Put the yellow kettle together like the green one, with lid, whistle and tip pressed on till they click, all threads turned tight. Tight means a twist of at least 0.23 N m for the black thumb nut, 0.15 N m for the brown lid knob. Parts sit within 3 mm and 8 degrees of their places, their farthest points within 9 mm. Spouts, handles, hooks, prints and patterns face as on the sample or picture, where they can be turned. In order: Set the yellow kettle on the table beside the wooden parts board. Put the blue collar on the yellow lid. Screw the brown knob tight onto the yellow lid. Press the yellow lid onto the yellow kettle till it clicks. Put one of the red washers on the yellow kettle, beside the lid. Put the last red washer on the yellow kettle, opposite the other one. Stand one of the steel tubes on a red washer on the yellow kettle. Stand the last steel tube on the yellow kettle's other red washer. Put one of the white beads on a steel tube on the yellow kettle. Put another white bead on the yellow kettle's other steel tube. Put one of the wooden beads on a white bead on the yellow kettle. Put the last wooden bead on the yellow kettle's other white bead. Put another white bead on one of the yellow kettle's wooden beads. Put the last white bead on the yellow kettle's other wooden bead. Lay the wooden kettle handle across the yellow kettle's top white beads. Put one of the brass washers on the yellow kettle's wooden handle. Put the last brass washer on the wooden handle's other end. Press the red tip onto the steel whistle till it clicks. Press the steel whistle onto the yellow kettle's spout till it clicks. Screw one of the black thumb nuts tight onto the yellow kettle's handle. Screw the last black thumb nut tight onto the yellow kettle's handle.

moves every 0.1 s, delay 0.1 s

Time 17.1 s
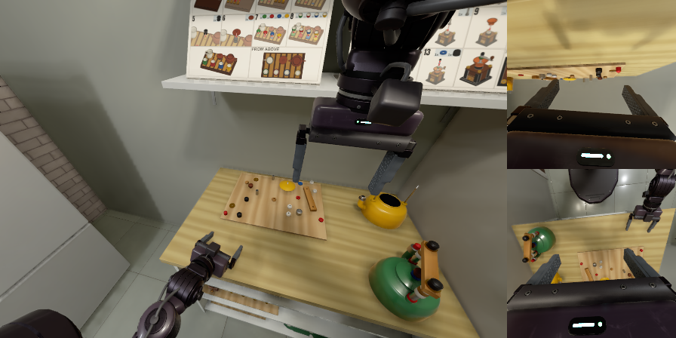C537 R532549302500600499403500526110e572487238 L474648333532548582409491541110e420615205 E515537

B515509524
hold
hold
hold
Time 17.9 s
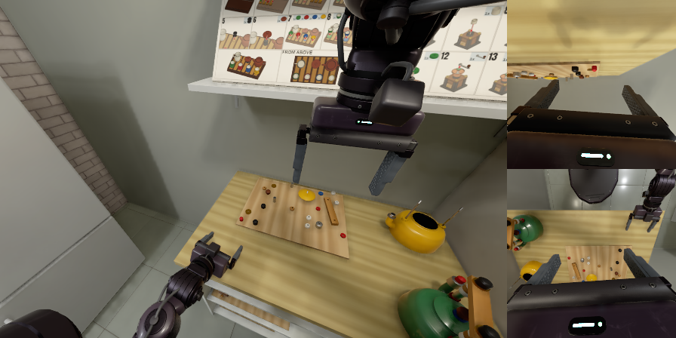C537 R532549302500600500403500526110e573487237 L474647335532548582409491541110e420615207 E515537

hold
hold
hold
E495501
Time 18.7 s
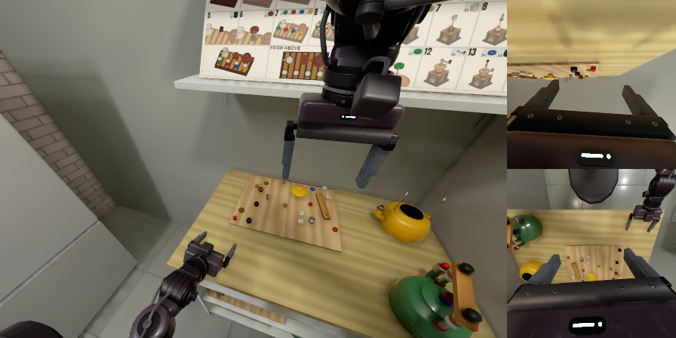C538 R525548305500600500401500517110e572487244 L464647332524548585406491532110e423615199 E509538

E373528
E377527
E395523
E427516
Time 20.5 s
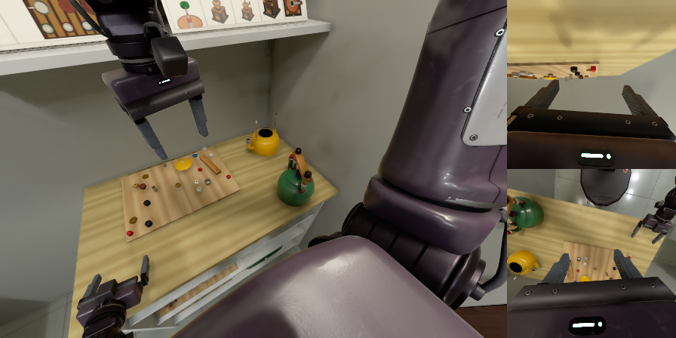C547 R467554313504600499433502426070e540485297 L402643281458548577410491457110e464611157 E465548

R510523525498482498500e496503506
R509523525499482498500
R509522525499482497500e492506510
R509522526499482497500e491509515
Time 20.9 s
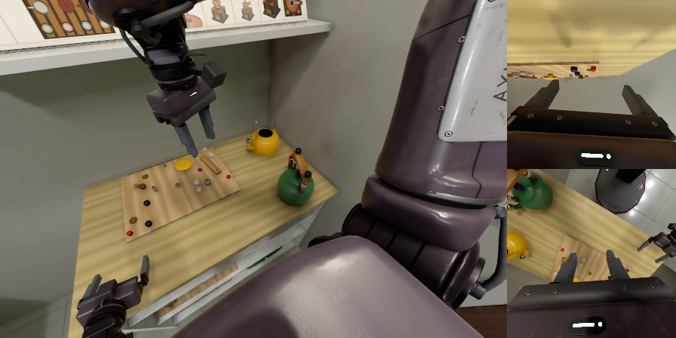C547 R471564325509600498456502410043e539486300 L402643281458548577410490457110e465611157 E465548

R509522526499482497500e492508513
R510522525499483498500e493509514
R510521524499482498500e493510514
R511520523499482497500
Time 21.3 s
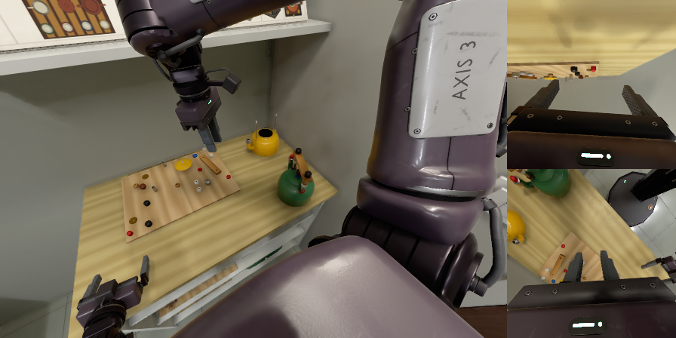C547 R474574337513599499482501402030e536490306 L402643281458548577410490457110e465611157 E465548

R511519522500482497500e493508510
R511518522501482498500e496510513
R512519522501482498500e497509511
R512518522502482497500e498510512
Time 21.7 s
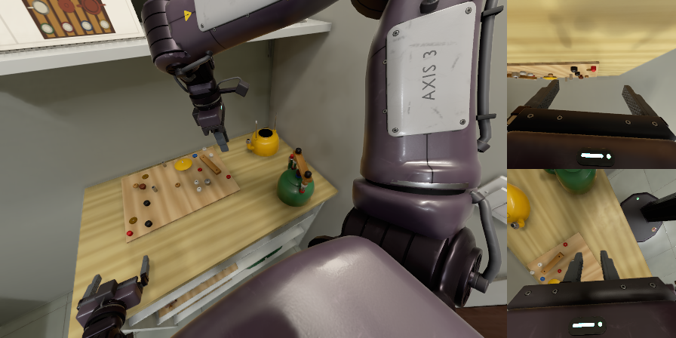C547 R479583347517598502510500401030e533494311 L402643281458548577410490457110e465611157 E465548

R512517521502482497500e500511513
R512517520502483498500e503512514
R512516520502483498500e505512513
R512516520503482498500e506513514
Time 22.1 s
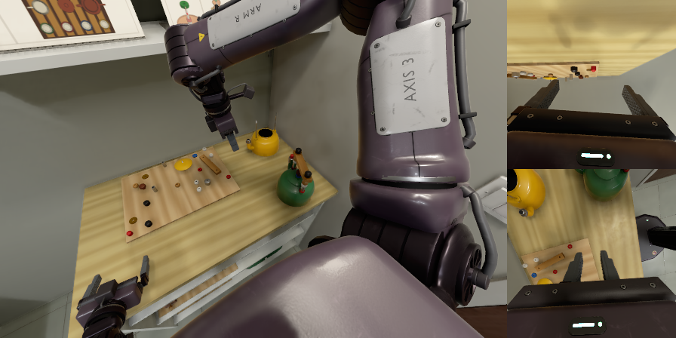C547 R484591357520598509537501407030e534499317 L402643280458548577410490457110e465611157 E465548

R512516520503482497500e507512513
R512515519502482497500e508513513
R512514519502482498500e509513512
R512514519502482498500e511515512
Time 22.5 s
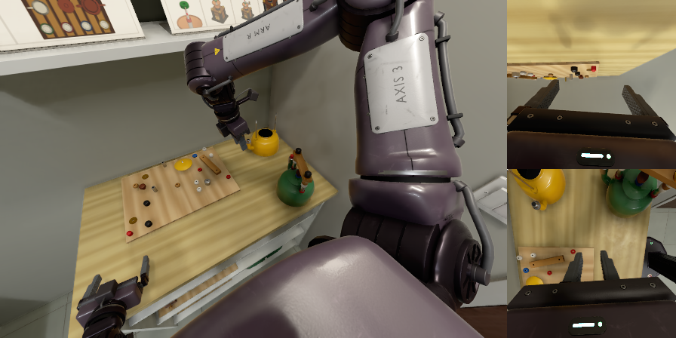C547 R490600367520596519564502423030e539505324 L402643280458548577410490457110e465611157 E465548

R512513520502482497500e513517513
R512512520502482497500e513517513
R510512520502482498500e514516511
R510512520503482498500e516518510
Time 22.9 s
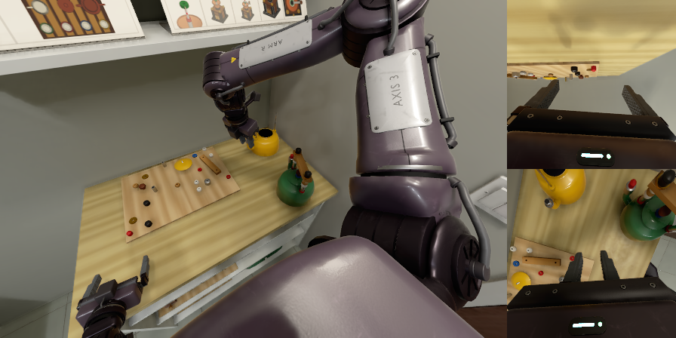C547 R495606376518595526582501443030e545513329 L402643280458548577410490457110e464611156 E465548

R510511520503482499500e519520510
R510509520503482499500e522521509
R509509521503482500500e523523508
R509509521503482500500e524524506
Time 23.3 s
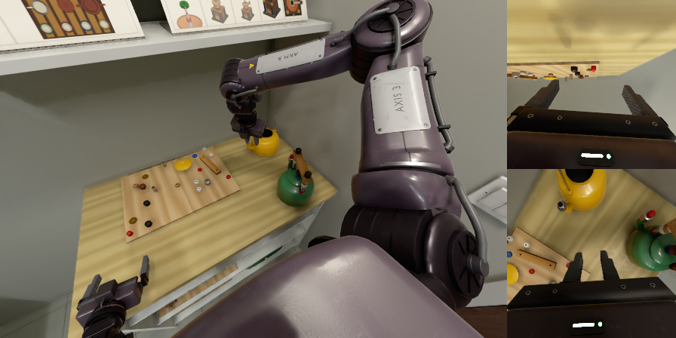C547 R499611386511593534595500468030e555522332 L402643280458547577410490457110e464611156 E465548

R509508522504482501500e524525505
R508508521504482501500e524524503
R508507521504482500500e521522501
R508506521503482500500e519523500
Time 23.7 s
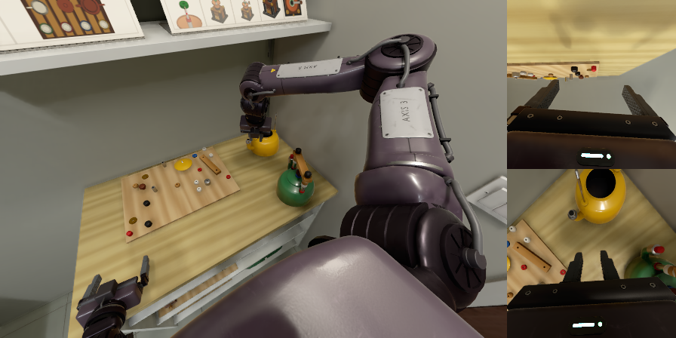C547 R502614395501592540600502492030e564530333 L402643280458548577410490457110e464611156 E465548

R507506521503482500500e517521499
R507505522504482501500e514515498
R507505521504482501500e512513498
R507505520503482500500e510514498
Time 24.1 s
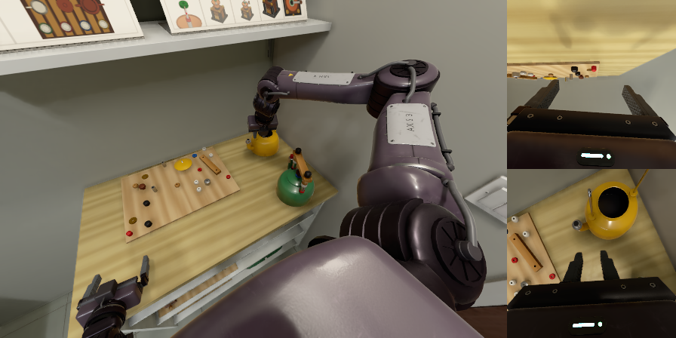C547 R506617405490590543598502519030e571538333 L402643280458548577410490457110e464611156 E465548

R507505520503482500500e506510499
R507505520504483500500e504507499
R506504517504485501500e500504501
R504503511502489500500
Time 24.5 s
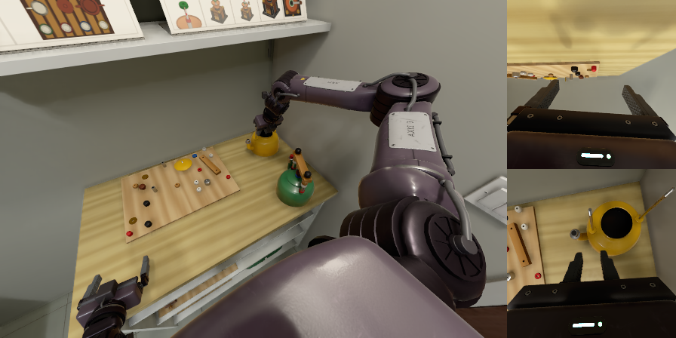C547 R510621416477587543588500547030e575543332 L402643280458548577410490457110e464611156 E465548

R502500506501493500500
R501500502
R500499500501499500500
hold
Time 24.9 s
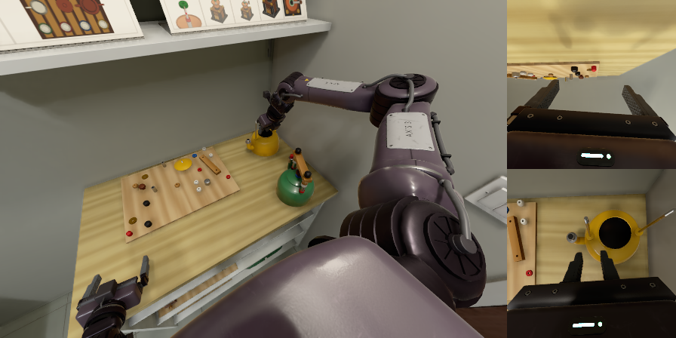C547 R511621419473587541584500555030e574543332 L402643280458548577410490457110e464611156 E465548

hold
R500499498
hold
R500498497
R500498496
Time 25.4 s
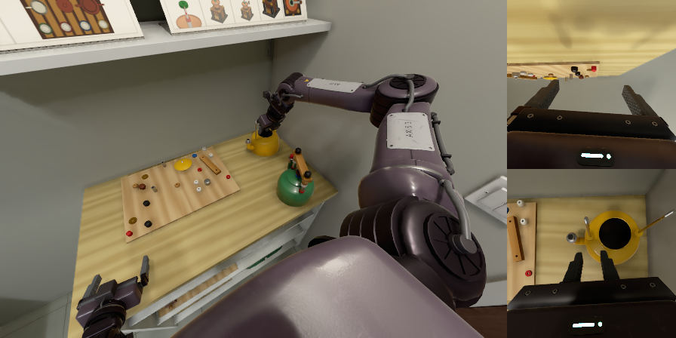C547 R511621419473587542583500555030e574543332 L402643280458548577410490457110e464611156 E465548

hold
hold
hold
R495501505
R490503511
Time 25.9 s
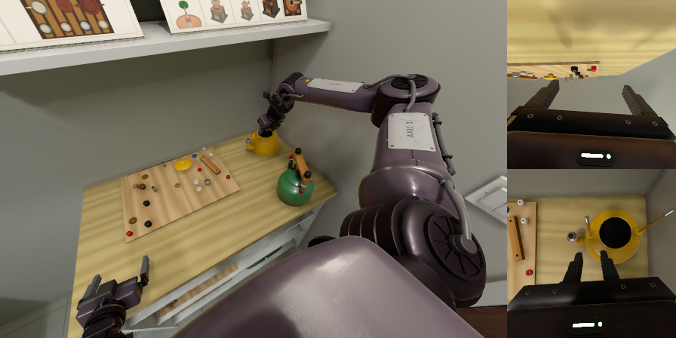C547 R511621418473587542583500555030e575543332 L402643280458548577410490457110e464611156 E465548

R487503515
R486503517
R488501516
R490500513
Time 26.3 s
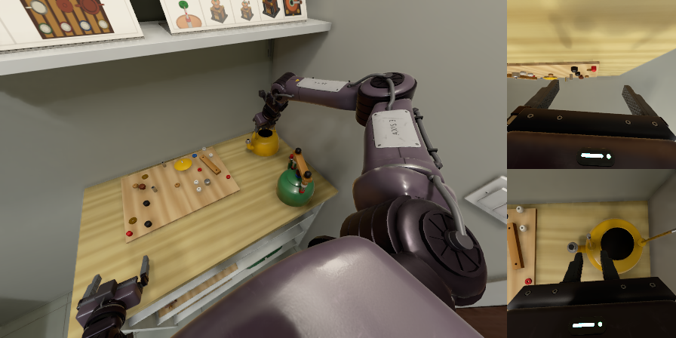C548 R505623426473587542583500555030e564544337 L402643280458548577410490457110e464611156 E465548

R492498511500501501500
R494498509
R496499504500500500500
hold
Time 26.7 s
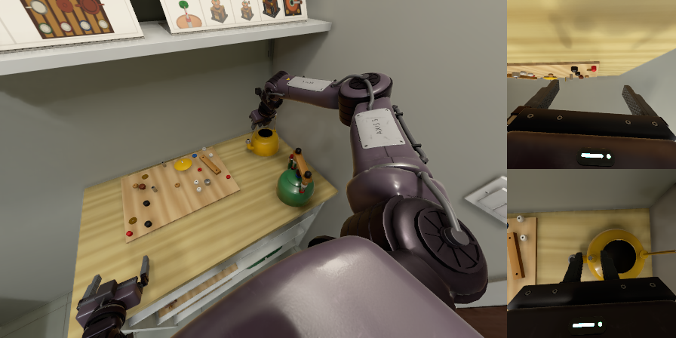C548 R502623431472587542584501554030e558545338 L402643280458548577410490457110e464611156 E465548

hold
R500498498500500500470
hold
hold
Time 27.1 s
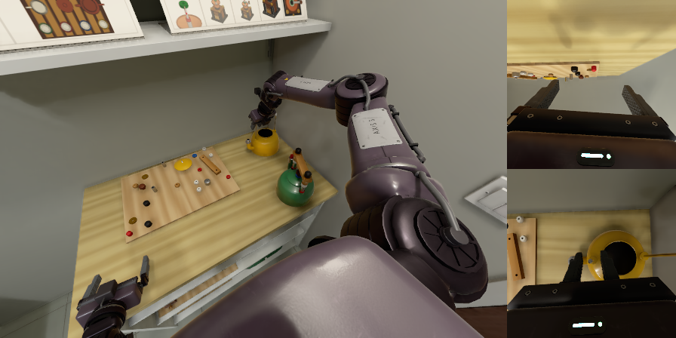C547 R502624431472587541584501555030e557545338 L402643280458548577410490457110e464611156 E465548

hold
hold
hold
hold
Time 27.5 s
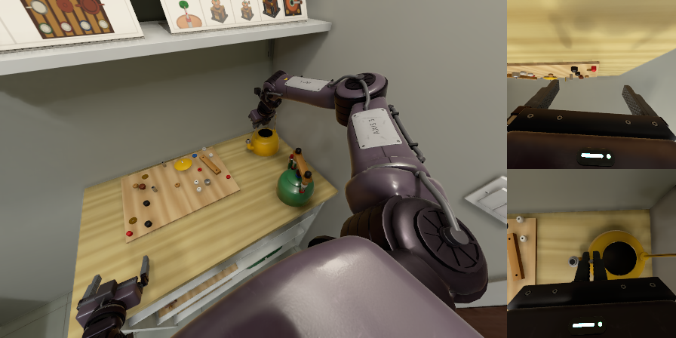C547 R502624431473587541584500555005e557545338 L402643280458548577410490457110e464611156 E465548

hold
R500494498
R500489498
R497480494
R492474489
R484478478
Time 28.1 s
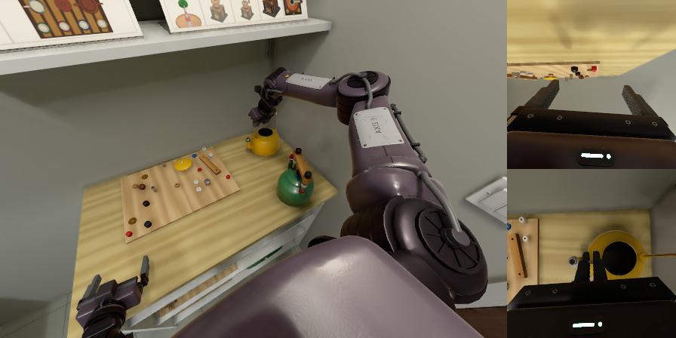C548 R501619429472587540584501554005e558542337 L402643280458548577410490457110e464611155 E465548

R477485468502501500500
R474490464
R473491464500501500500e500493499
R474494464500501499500e495492500
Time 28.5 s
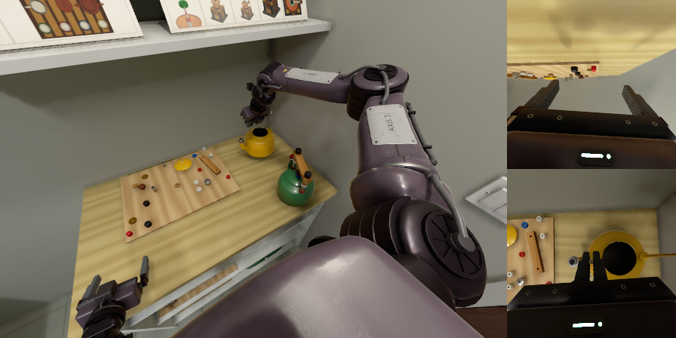C548 R492614419473587542585501553005e562540336 L402643280458548577410490457110e464611156 E465548

R474493465501501499500e495494500
R475493464e494497501
R475492463501501500500e492495501
R477494461e491494501
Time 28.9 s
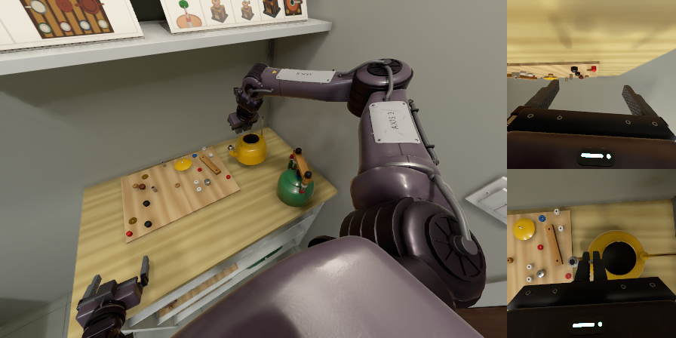C548 R481613404474587542586501552005e561538336 L402643280458548577410490457110e464611156 E465548

R479494460
R481494460500501499500
R484495459500503499500
R487496458501504499500
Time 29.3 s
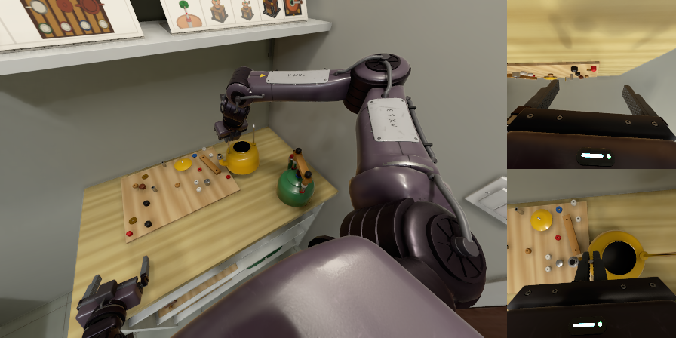C548 R471611388474587542586501550005e558536336 L402643280458548577410490457110e465611156 E465548

R489497457501505500500
R492497456501506500500
R494497456501506499500e480490500
R496498456500505499500e477488499
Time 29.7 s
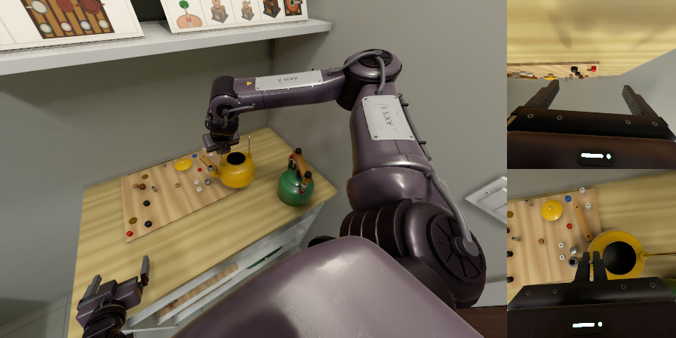C548 R466611369477587545590501543005e553534337 L402643280458548577410490457110e465611156 E465548

R497498456500505499500e474482496
R498498455501506499500e469472491
R498498456501506499500e466470488
R499498459501505499500e467475487
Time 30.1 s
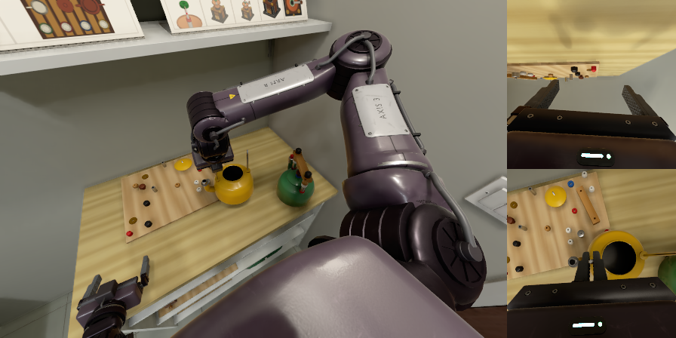C548 R464611350481587546594501535005e543526335 L402643280458548577410490457110e465611156 E465548

R499498463501505499500e468478486
R500499469500504499500e471479484
R500498476500503499500e476481484
R500498484501502499500e482486487
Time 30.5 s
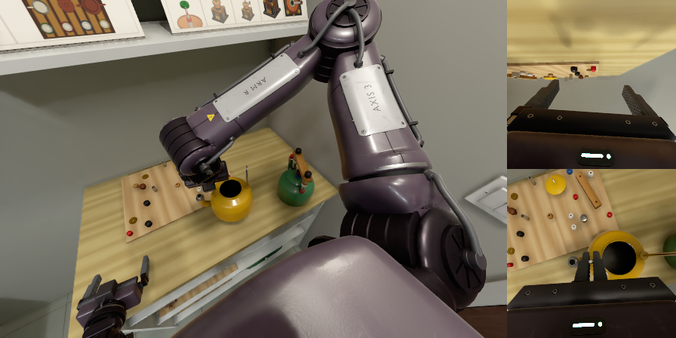C547 R463611335485587547596501528005e531516330 L402643280458548577410490457110e465611157 E465548

R500498490501501499500e488491490
R501498494e493495495
Re497498498
hold
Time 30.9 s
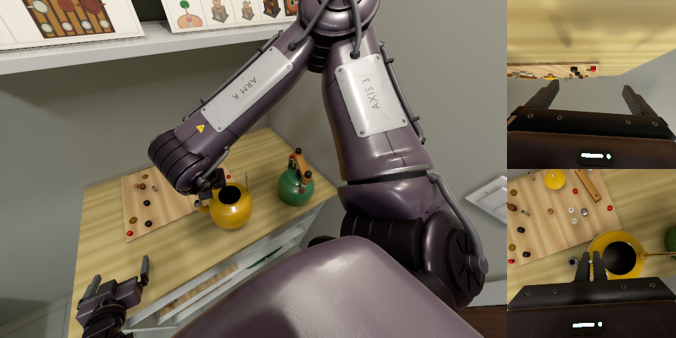C547 R463611330486587548597501526005e526511326 L402643280458548577410491457110e465611157 E465548

R502497500501500498500
hold
hold
R501498498
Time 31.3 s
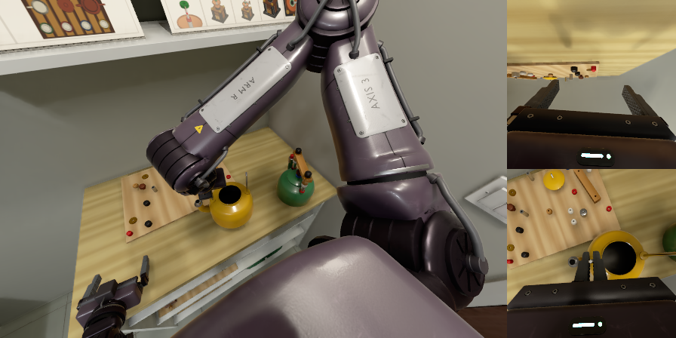C547 R463611330487587548597500526005e526511326 L402643280458548577410490457110e465611156 E465548

hold
R502498499
R502498499
R502498499
hold
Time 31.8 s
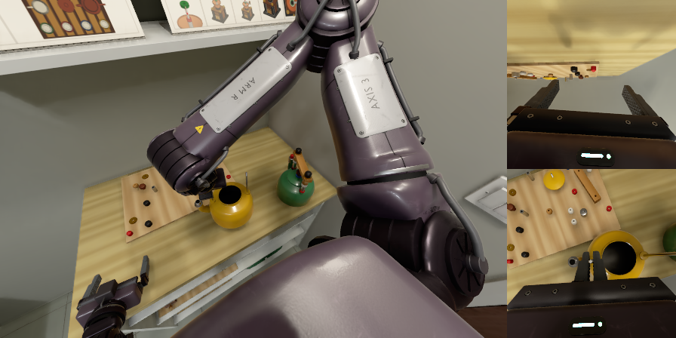C547 R463611330487587548597500526005e526511326 L402643280458548577410490457110e465611156 E465548

hold
hold
B501500506
B502501516
B503502528
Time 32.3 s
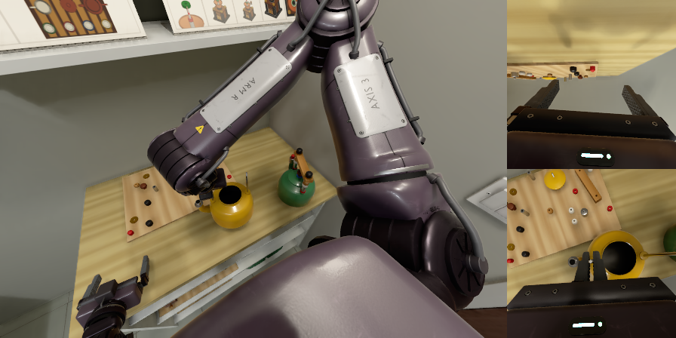C547 R463611330487587548597500526005e525511326 L402643280458548577410490457110e464611156 E465548

B504503539
B505503549
B506504558
B507505565
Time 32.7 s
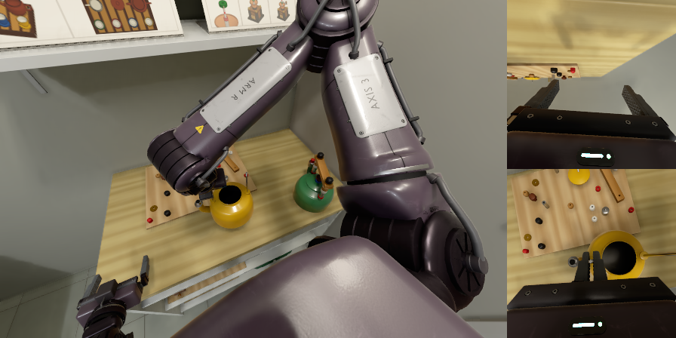C547 R463611330487587548597500526005e526511326 L402643280458548577410490457110e465611156 E465548

B507505570
B507505574
B507505576
B508505577
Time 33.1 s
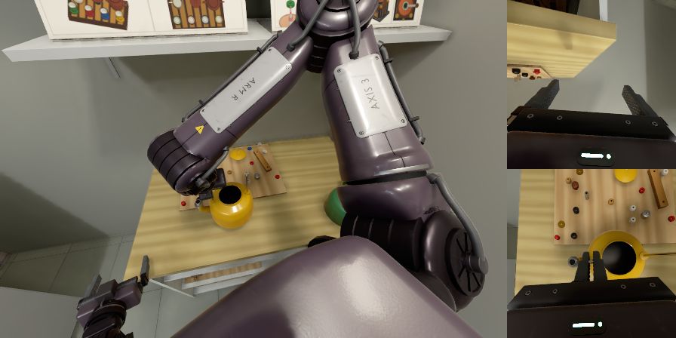C547 R463611330487587548597500526005e529511325 L402643280458548577410490457110e463611157 E465548

B508505575
B507505572
B507505567
B506504561
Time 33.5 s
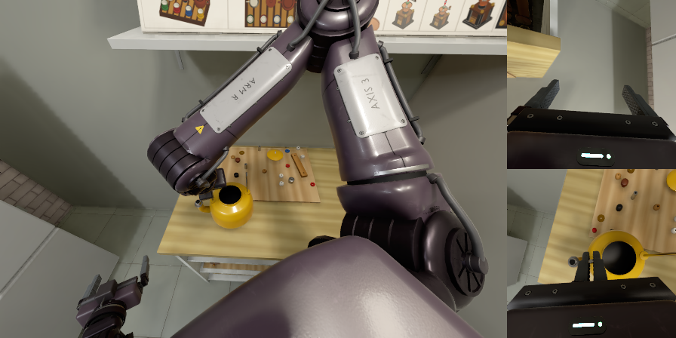C548 R463611330487587548597500526005e529511325 L402643280458548577410491457110e464611157 E465548

B505503553
B504503544
B504502533
B503501522
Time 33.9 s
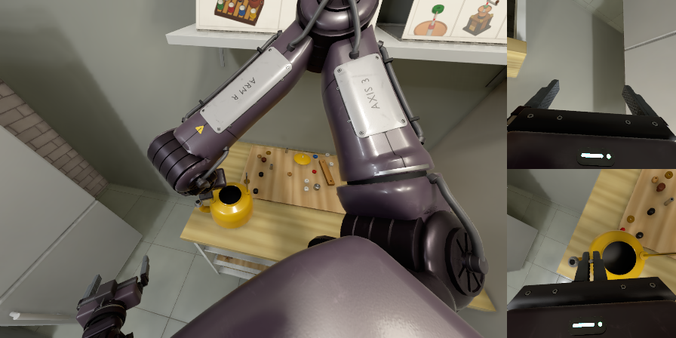C547 R463611330487587548597500526005e528511325 L402643280458548577410491457110e464611157 E465548

B501501510
hold
hold
hold
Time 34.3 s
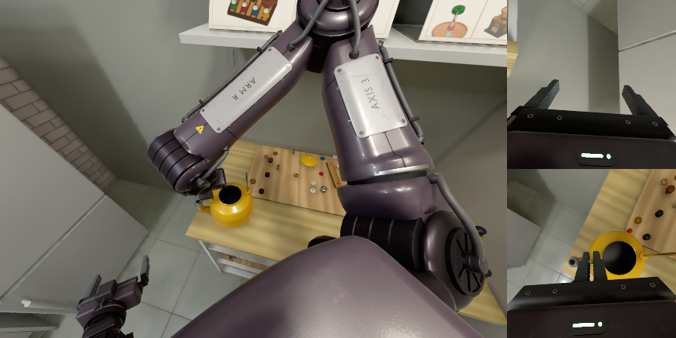C547 R463611330487587548597500526005e526511326 L402643280458548577410490457110e465611156 E465548

hold
hold
R500502498
R500506497
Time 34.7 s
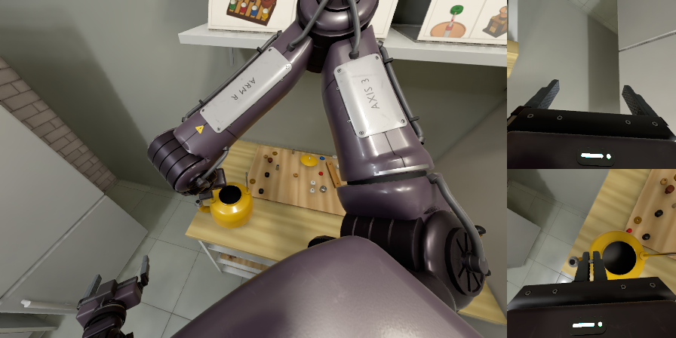C547 R463612330487587548597500526005e525511326 L402643280458548577410490457110e465611156 E465548

R500512496
R500516496
R500514496
R500509497
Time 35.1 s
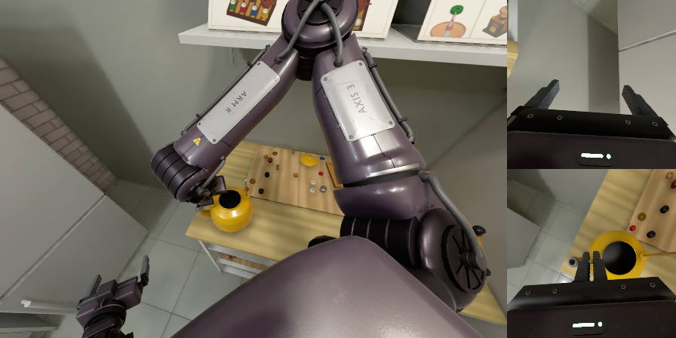C547 R462618329487587548597500526005e522514327 L402643280458548577410490457110e465611157 E465548

R501507498
R502506498
R501504499
R501504500500499500525
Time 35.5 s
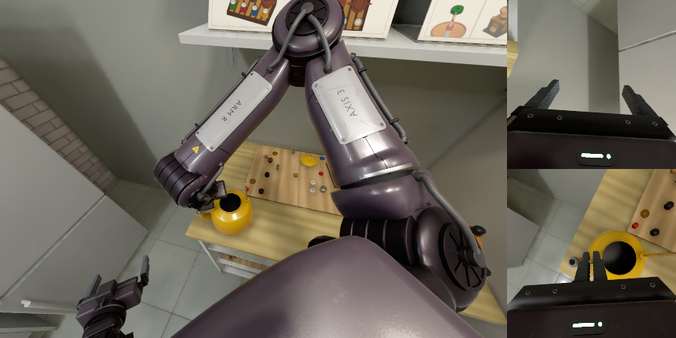C547 R462622329487587548597500526005e519517327 L402643280458548577410490457110e465611156 E465548

R501502499
hold
hold
hold
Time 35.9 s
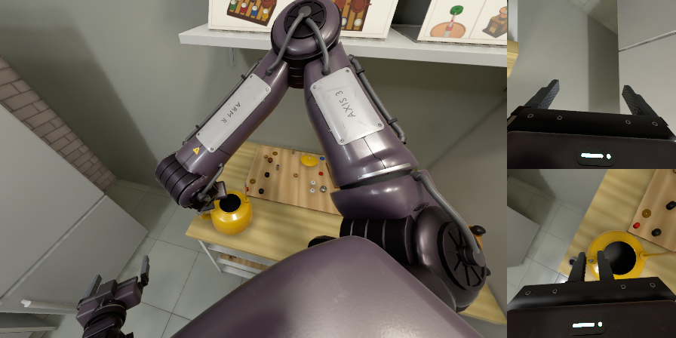C547 R462623329487587548596500527027e519518328 L402643280458548577410491457110e465611157 E465548

hold
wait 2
R501492499
R502481499
R503467500e517481494
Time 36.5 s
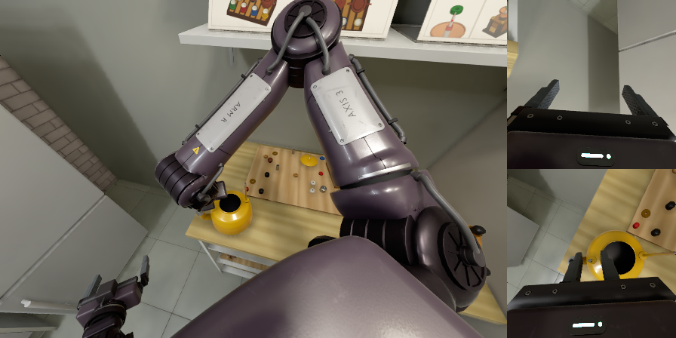C547 R462621329487587548596500527030e521516327 L402643281458548577410491457110e465611157 E465548

R506459504500500500503
R520469514500499500500
R533484525499498500500
R540495531499497500500
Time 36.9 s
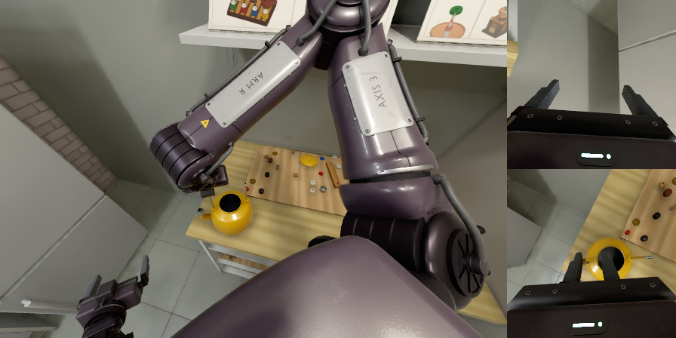C547 R466608332486587548596500527030e532510327 L402643281458547578410491457110e465611157 E465548

R543499533500496500500e563512504
R543501532500496499500e563516499
R540501529499497500500e563528498
R539505528499497500500e561542497
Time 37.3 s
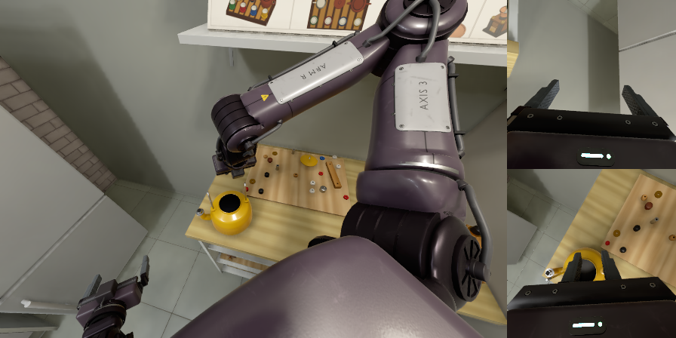C547 R484607346484587546595500533033e559515328 L402643280458548577410490457110e464611156 E465548

R540508530500497500500e558549492
R540513531500497499500e550552488
R539516530500497499500e544548482
R539517529500497499500e538541477
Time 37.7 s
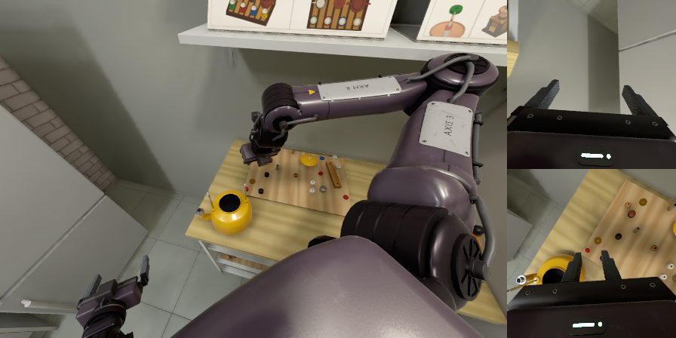C547 R503612361482588544593500538033e590541322 L401643281458548577410490457110e464611157 E465548

R538516528500497500500e532535475
R538516528500497500500
R538516528500497499500
R537516528500497499500
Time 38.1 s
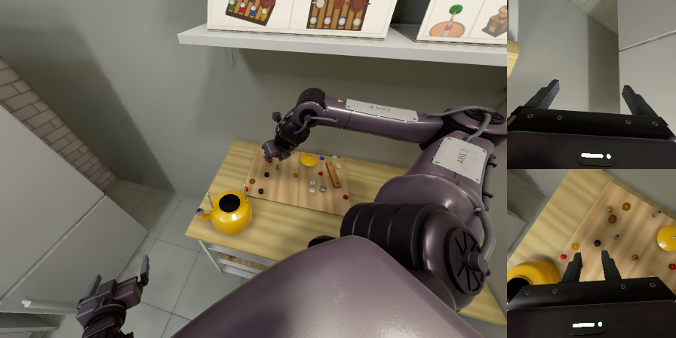C547 R520620374480588542591501542033e601554311 L401643281458547577410490457110e464611157 E465548

R537516529500496500500
R538516528500496500500
R539516527500497499500
R539516526500497499500
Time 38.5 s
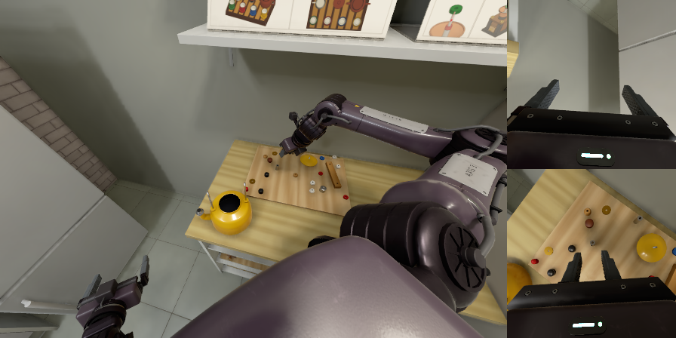C547 R535627386478589541589501546033e604558307 L401643281458548577410490457110e464611157 E465548

R540517524500497500500
R542517522500497500500
R543516520500497499500
R543516518500497499500
